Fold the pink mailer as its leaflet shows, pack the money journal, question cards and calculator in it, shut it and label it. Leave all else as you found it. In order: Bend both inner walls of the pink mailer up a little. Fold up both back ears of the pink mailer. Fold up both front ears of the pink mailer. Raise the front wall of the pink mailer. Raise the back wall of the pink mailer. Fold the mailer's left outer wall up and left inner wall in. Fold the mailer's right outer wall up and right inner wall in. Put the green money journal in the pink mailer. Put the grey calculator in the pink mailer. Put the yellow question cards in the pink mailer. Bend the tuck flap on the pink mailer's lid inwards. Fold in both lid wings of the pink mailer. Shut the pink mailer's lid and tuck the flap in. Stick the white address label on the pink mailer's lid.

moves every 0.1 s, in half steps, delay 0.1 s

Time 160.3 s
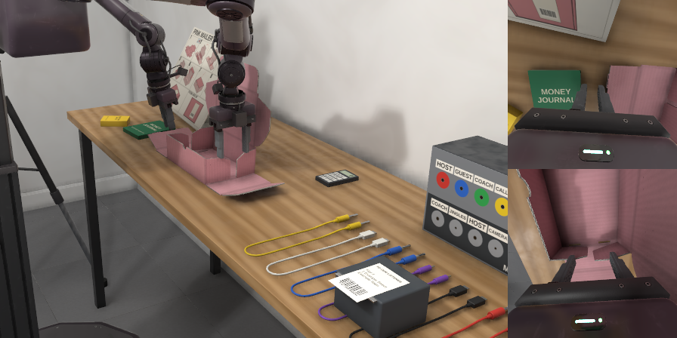C522 R491644639502600501585498552065e491536575 L441655727518598511552500415020e374540741

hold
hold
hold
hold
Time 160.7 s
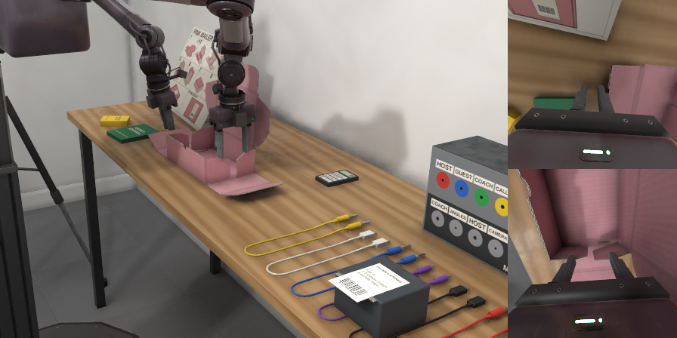C522 R491644639502600501585498552065e491536575 L440657728518598511552500415020e374541741

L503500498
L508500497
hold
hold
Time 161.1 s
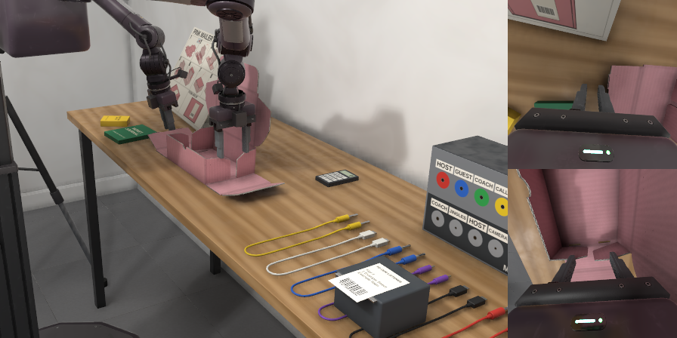C522 R491644639502600501585498552065e491536575 L441657727518598511552500415020e375541740

hold
L498508494
L496514488499500498500
L503510483493502493500
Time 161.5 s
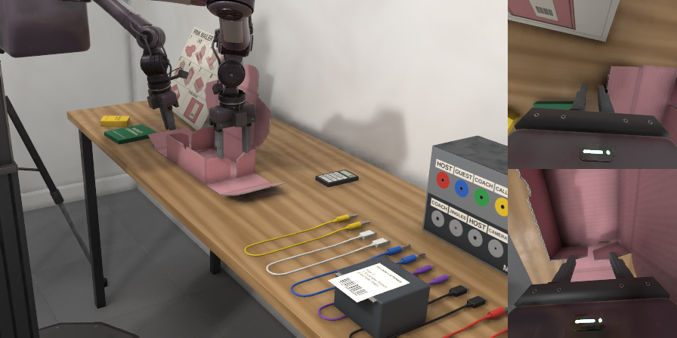C522 R491644639502600501585498552065e491536575 L441657727518598511552500415020e375541740

L510500479485504486500
L516492477477508477500
L520484469467512469500
L528474456464514466500e455498505
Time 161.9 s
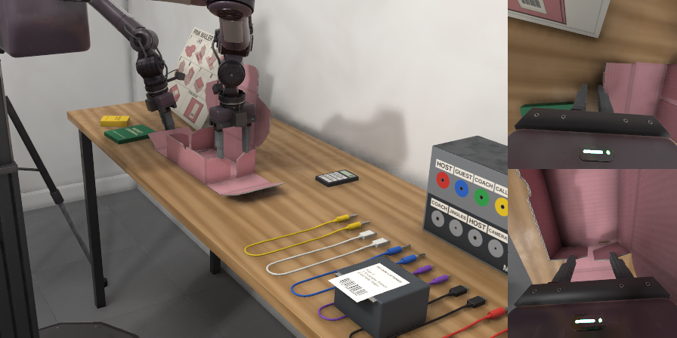C522 R491644639502600501585498552065e491536575 L442658724528596500549486414018e369542741

L536466443469514466500e465498502
L539462444489510474500e481500501
L534458450507502483519e496496501
L532456451519496489500
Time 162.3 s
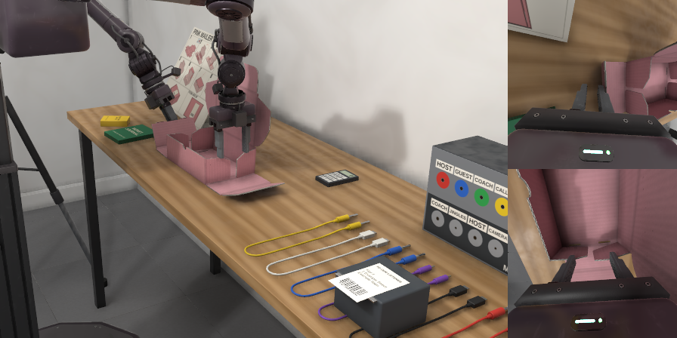C522 R491644639502600501585498552064e491536575 L448651715548585480535460415019e361541742

L532458451527492493536
L534460450533488499500
L535462444536484502540
L535468442533484502538
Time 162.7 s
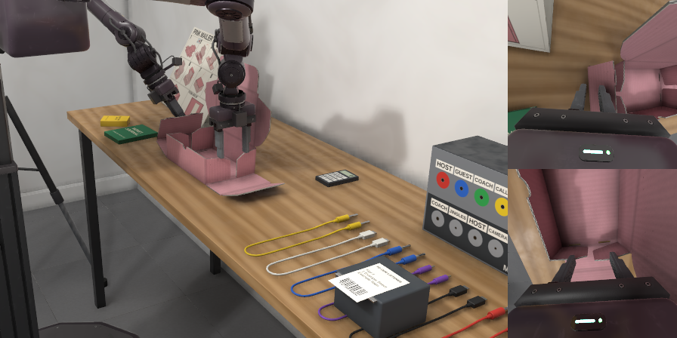C522 R491644639502600501585498552065e491536575 L454642705553585499539474412030e365541742

L532480444526488499500
L530494448520492498500e580526471
L527510452515494497500e572530467
L522526461510494500500e557536466
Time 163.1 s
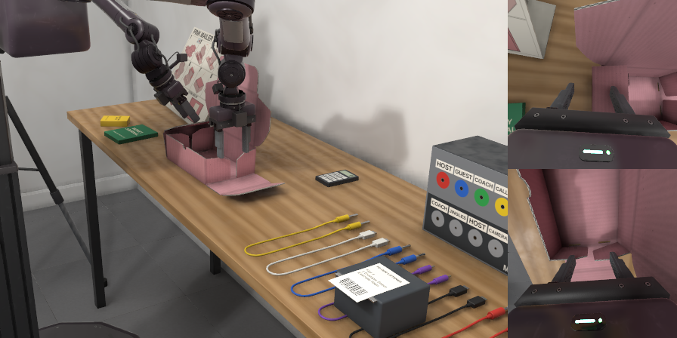C522 R491644639502600501585498552065e491536575 L461637693553583521547492412068e383546737

L513540474508494504500e543538468
L507550485506496505500e533532470
L503556493506496505460e527530472
L502550496504498502460
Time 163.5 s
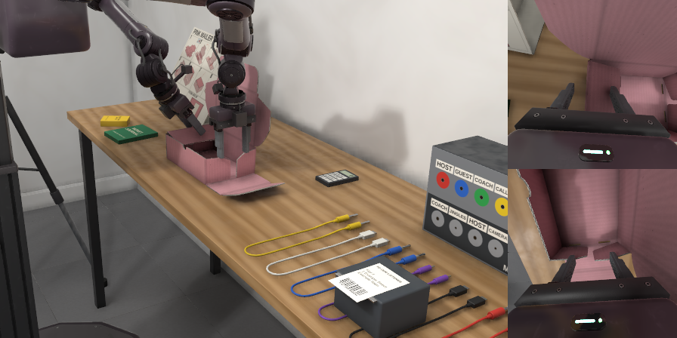C522 R491644639502600501585498552065e491536575 L464645687551582528551498414068e393553730

L502540499501500502460
L499532506
L499520506501500502460
L496514508500500500460
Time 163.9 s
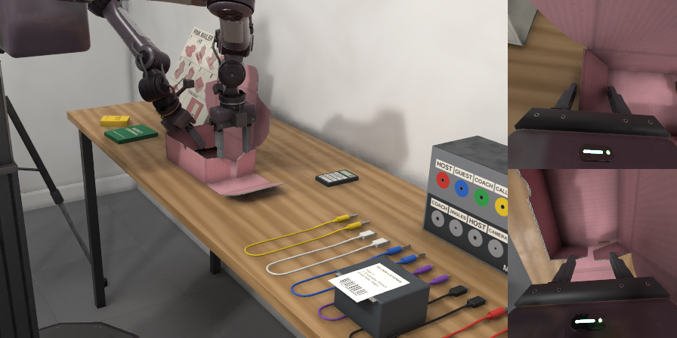C522 R491644639502600501585498552064e491536575 L465654686550582530552499415052e396557726

L496508505500500500462
hold
hold
hold
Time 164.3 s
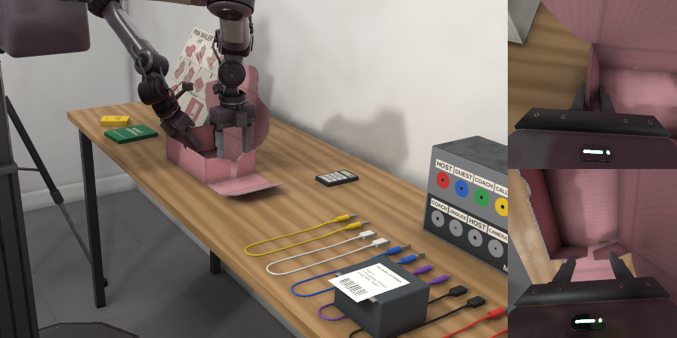C522 R491644639502600501585498552065e491536575 L464656687549581530552500415022e395557727

L504502492
hold
hold
hold
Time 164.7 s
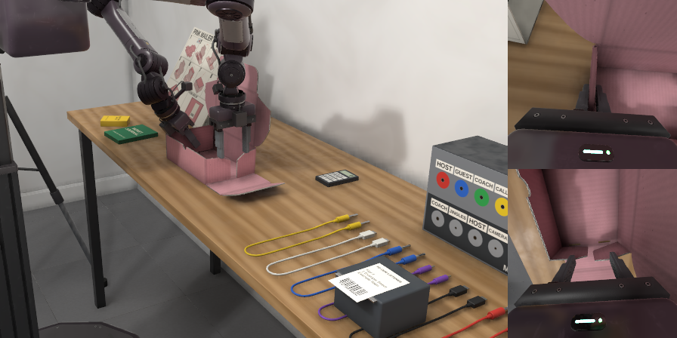C522 R491644639502600501585498552064e491536576 L463656688549581531553500415012e395557727

L503512493498502501508
L502520496
L502528496498500501508
L502534496498502501508
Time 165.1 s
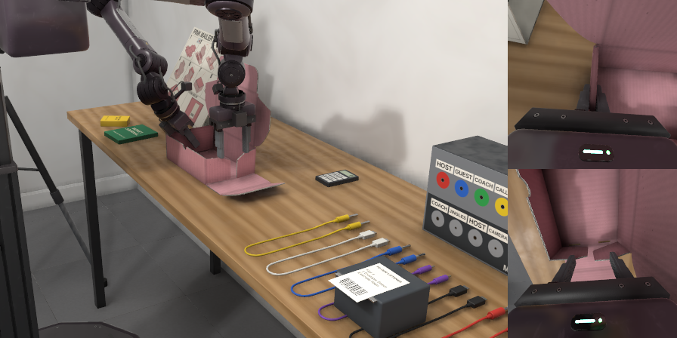C522 R491644639502600501585498552064e491536576 L463656689550581531553500415009e395556727

L503532498500502500508e515504490
L503534498e518502487
L505536497
L506540498
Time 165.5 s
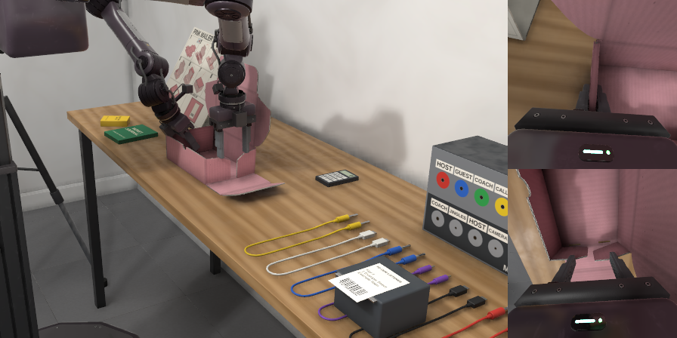C522 R491644639502600501585498552065e491536576 L463658688548582530553500415011e396557726

hold
hold
R506504501500500500500 L506502501500500500500
hold
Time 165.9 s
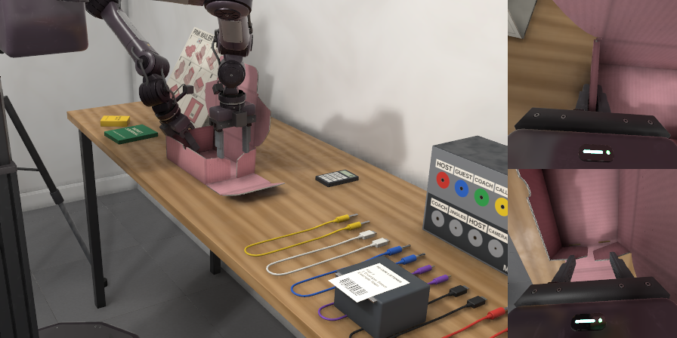C522 R491644639502600501585498552065e491536576 L463658688547584529553500415011e396558726

hold
hold
hold
R498494497 L502510499506502491490
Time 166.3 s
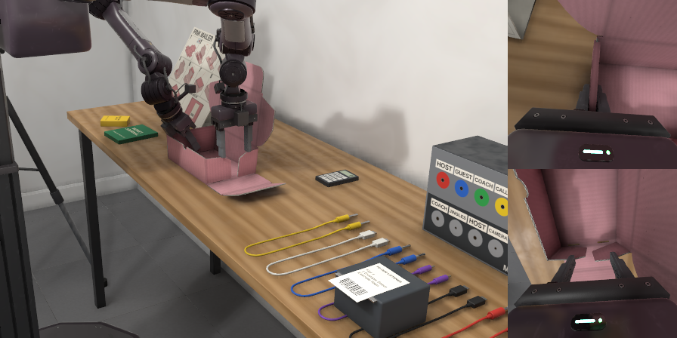C522 R492644639502600501585497552066e491535575 L463658688545585528553500415011e395558727

R498478497 L503512501508502487500
R499454498
R500444493501506502460
R518464470504532499460
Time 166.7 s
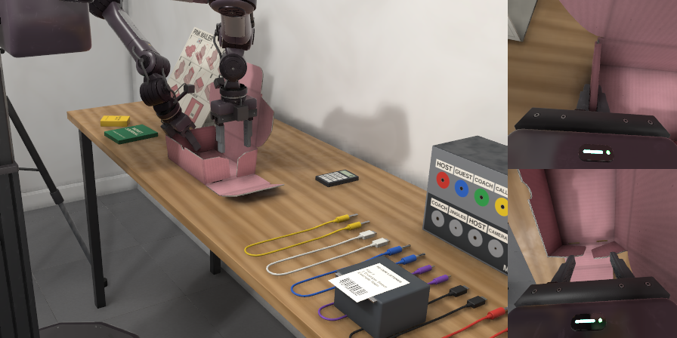C522 R492639639502600501585498552066e492533574 L464658688548583529552500415009e395557727

R537494445509560499460e496502427
R545508432512574499500e491504416
R547508431513576498460
R545508432512574499470
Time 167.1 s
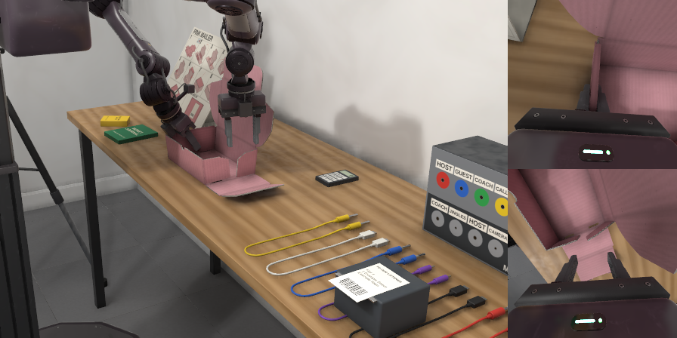C522 R499635629504600506599495516050e491531559 L464658688548583529552500415009e395557727

R545506432512574499500
R545512432512576496500
R543520436512576496500
R538538447512574499500e483516468
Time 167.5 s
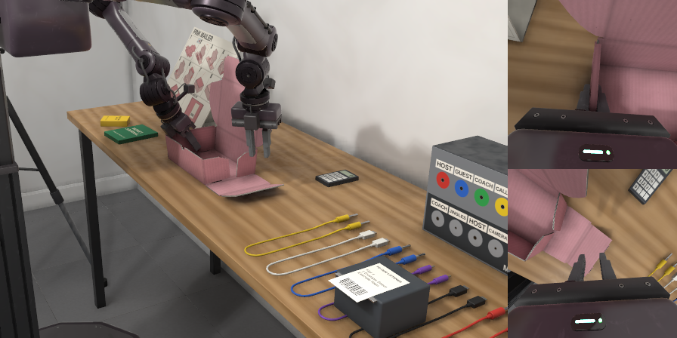C522 R509637613510599512591495459026e485534542 L464658688548583529552500414009e395557727

R531554457512572499500e491516487
R520558472509556499500e495522496
R513552484506536498500
R506540491502518499500
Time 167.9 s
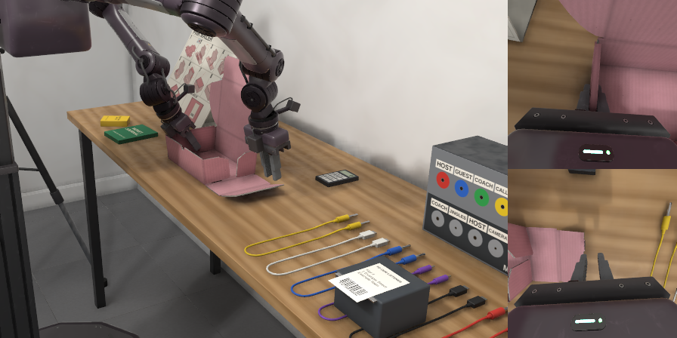C522 R516647604517598513559500419020e482537537 L464658688548583529552500414009e395557727

R503528493
R501514497
hold
hold
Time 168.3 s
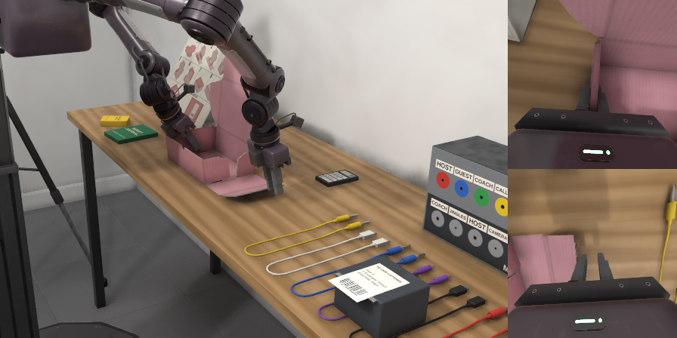C522 R517654602519598512552500415020e482541538 L464658688548583529552500414009e395557727

hold
hold
R499500503
R498500504
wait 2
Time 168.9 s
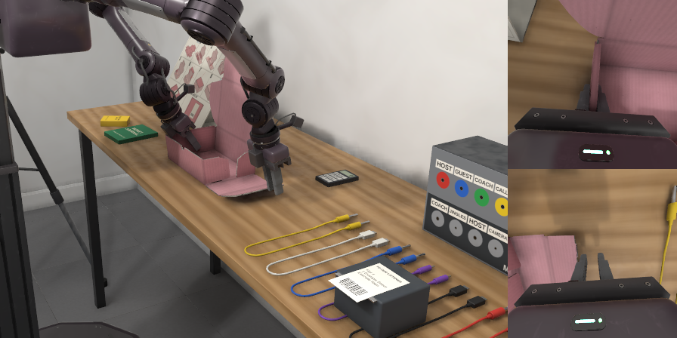C522 R517654602519598512552500415020e482541538 L464658688548583529552500414009e395557727

hold
R490516500500502500500
R484530501501502502500
R482522510508500504500
R485504520517496507500
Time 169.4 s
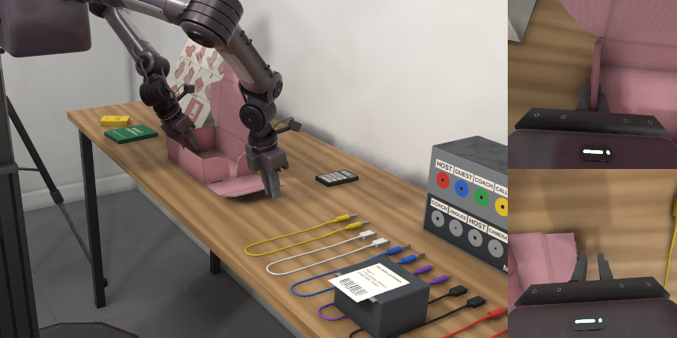C522 R515658602518598512552501414020e482542539 L464658688548583529552500414009e395557727

R484490523531492513500
R482482530542490515500
R474474543546486514500
R465466556544484511500
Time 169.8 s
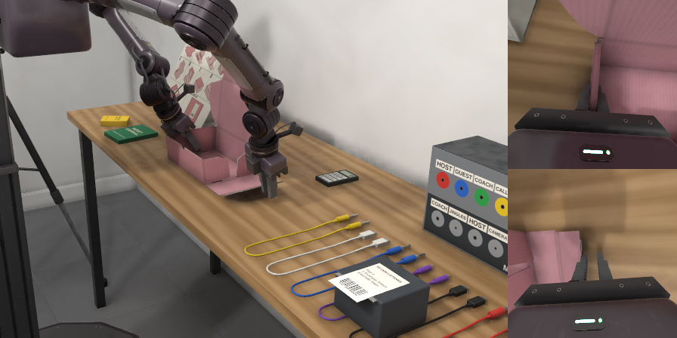C522 R513657606510594533554522419018e479542533 L464658688548583529552500414009e395557727

R466460560529490500500e494492487
R469458553514498488519
R473456548500504478500
R471458547492508471536
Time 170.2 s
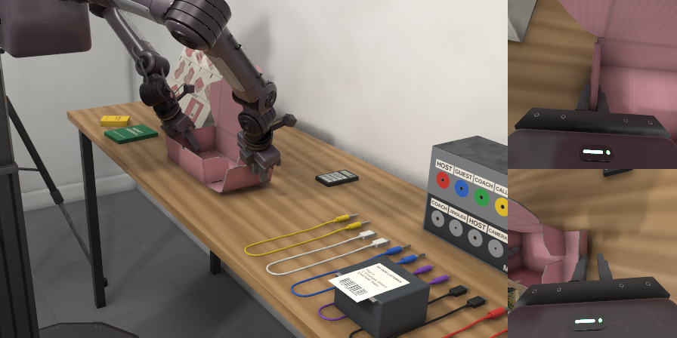C522 R507649617507585553559539429019e476541529 L464658688548583529552500414009e395557727

R471460547486514469500
R468462549484516470538
R465466551486514473500
R465476551489512476500
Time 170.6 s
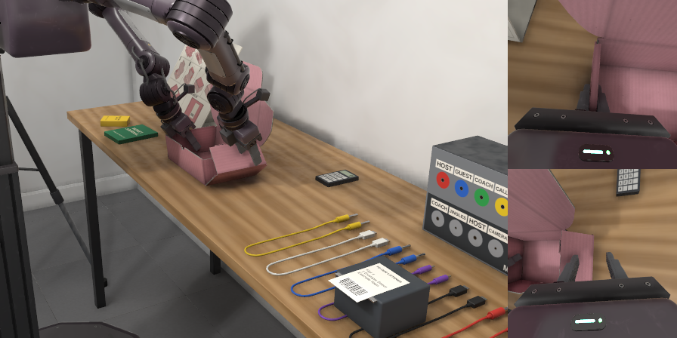C522 R501640627530585543559519421059e478541531 L464658688548583529552500414009e395557727

R466494550492510481500
R469510546495506486500e522528563
R475526534496504491500e515528557
R482540523494504495500e508532550
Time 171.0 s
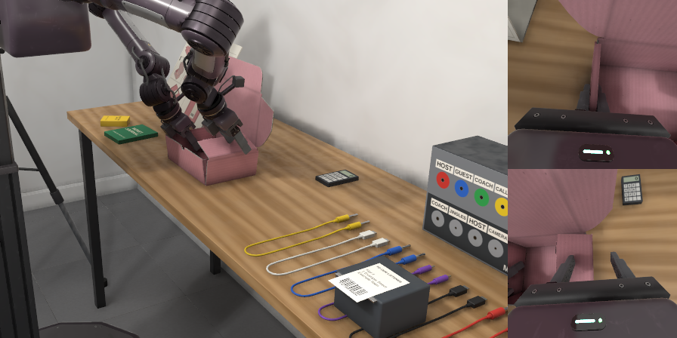C522 R495638636544582536555507417068e483547543 L464658688548583529552500414009e395557727

R490552510492506496500e504532544
R493554505493504497460e500528539
R497550502496502498460e499524530
R500540500497502499460e500516522
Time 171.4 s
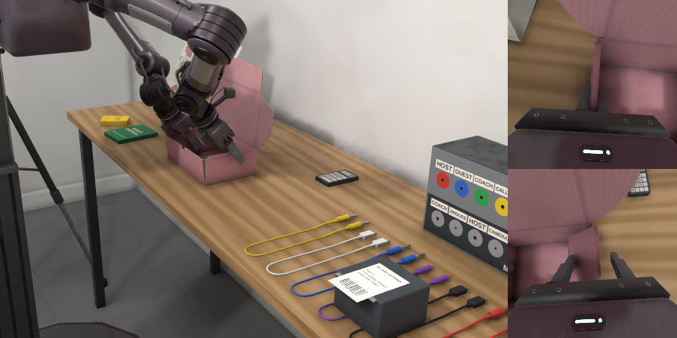C522 R492648641549582531551501414069e484553553 L464658688548583529552500414009e395557727

R501528497 L498514501
R504518495499500498460
R506514491499500498460
R506510488
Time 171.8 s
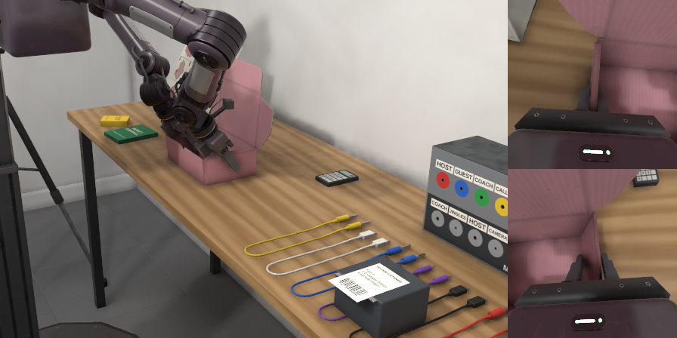C522 R491654642550582530551501414030e484556556 L464658688548583529552500414009e395557727

hold
hold
hold
hold
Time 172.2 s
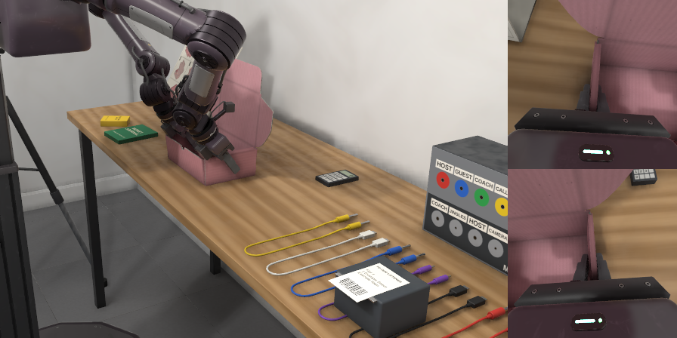C522 R492656640550581530551500414015e484556556 L464658688548583529551500414009e395557727

hold
hold
hold
R499508503500500500508
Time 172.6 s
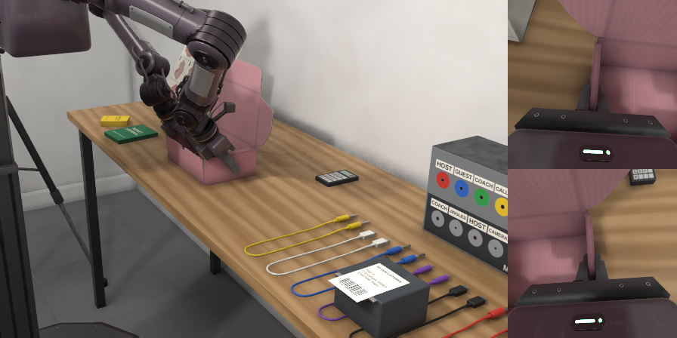C522 R492656640550582529551500414009e484556556 L464658688548583529551500414009e395557727

R499518503
R499526503
R499532503
R499530503
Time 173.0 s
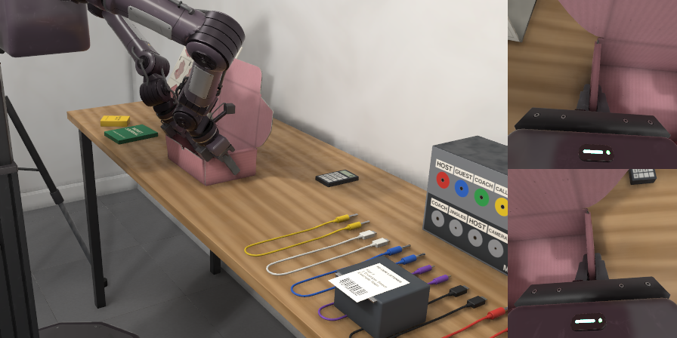C522 R492657640550582529550500414010e484556556 L464658688548583529552500414009e395557726

R499532503502498499508
R502534503
R502536503
hold
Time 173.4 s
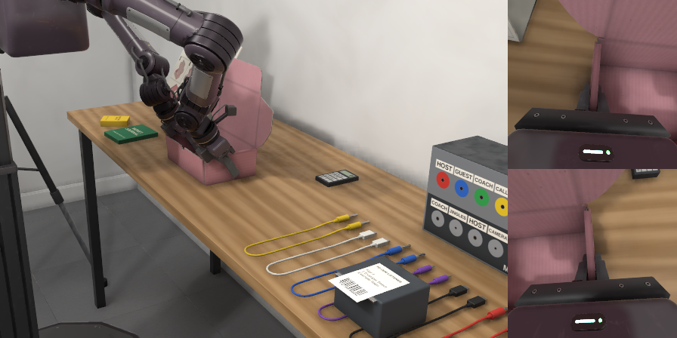C522 R492658640548583528550500414010e483557556 L464658688548583529552500414009e395557726

hold
hold
hold
hold
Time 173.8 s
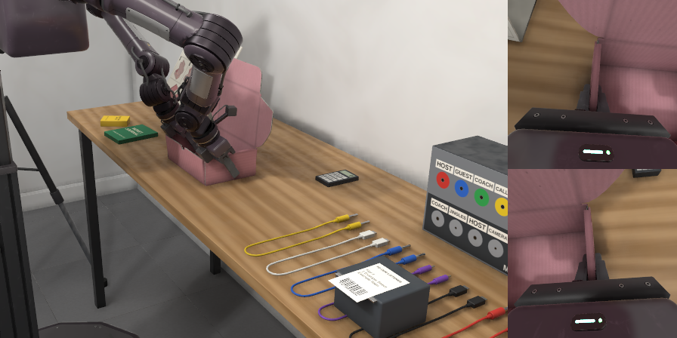C522 R492658640547584528550500414010e483558556 L464658688548583529552500414009e395557726

hold
hold
hold
hold
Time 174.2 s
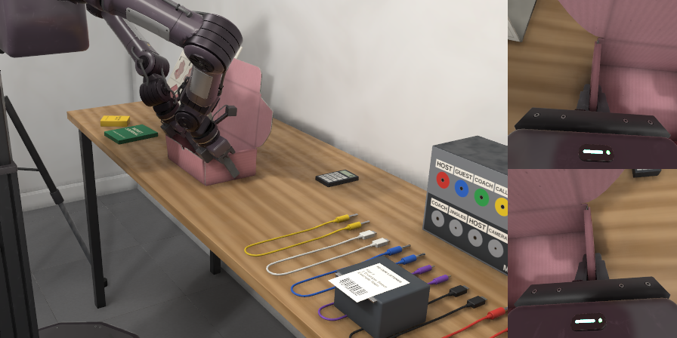C522 R492658640547584528550500414010e483558556 L464658688548583529552500414009e395557726

hold
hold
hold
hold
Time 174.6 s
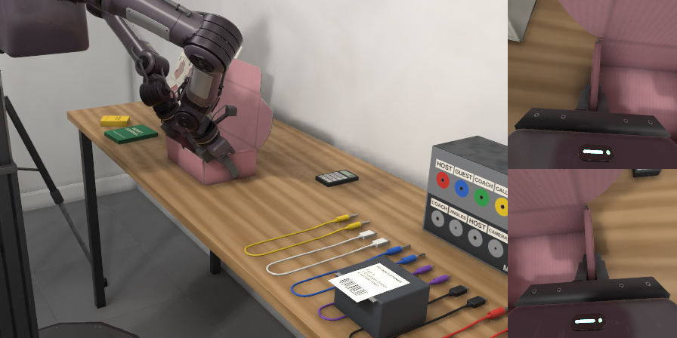C522 R492658640547584528550500414010e483558556 L464658688548583529552500414009e395557726

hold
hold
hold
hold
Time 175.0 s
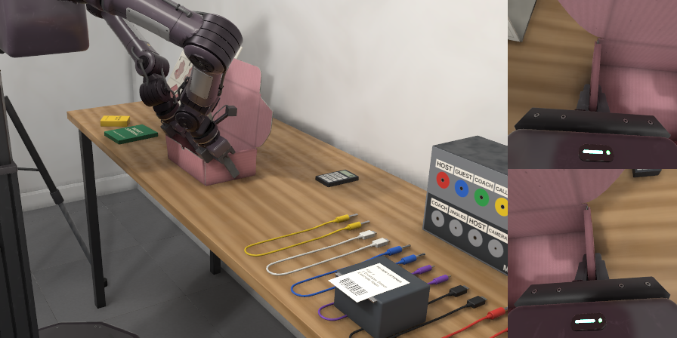C522 R492658640547584528550500414010e483558556 L464658688548583529552500414009e395557726

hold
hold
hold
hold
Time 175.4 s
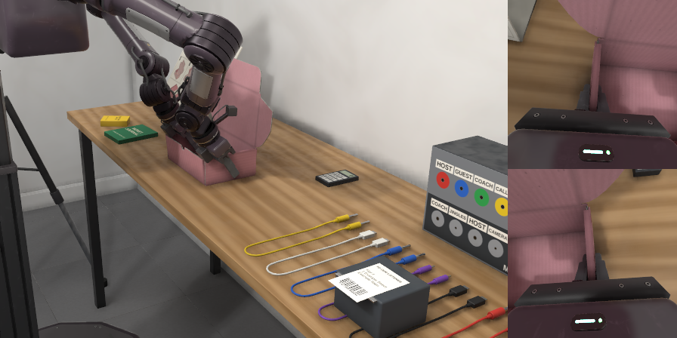C522 R492658640547584528550500414010e483558556 L464658688548583529552500414009e395557726

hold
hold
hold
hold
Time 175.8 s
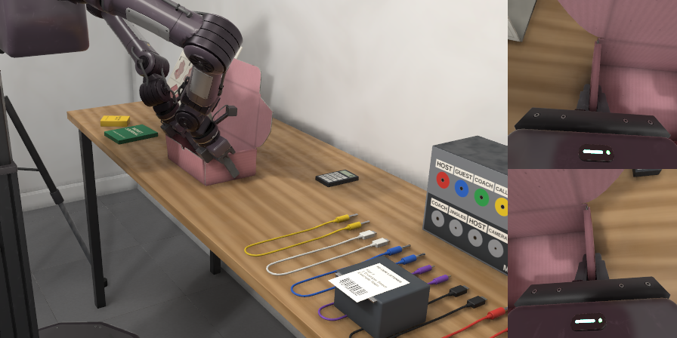C522 R492658640547584528550500414010e483558556 L464658688548583529552500414009e395557726

R503518505 L500514500505500494500
R503506505504498492524 L503516501505502494525
R503504505
hold
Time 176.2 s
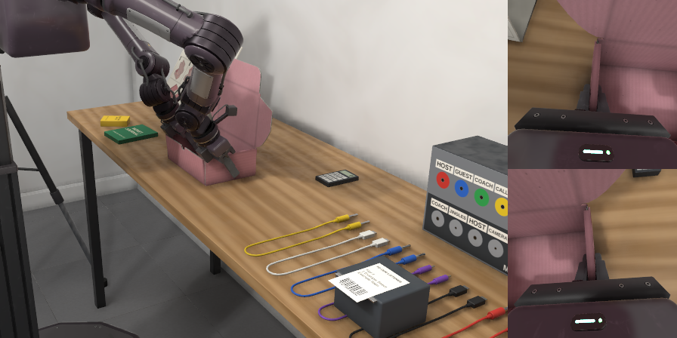C522 R492658640547584527550500414010e483558556 L464658688548583529552500414009e395557726

R502506506
hold
hold
hold
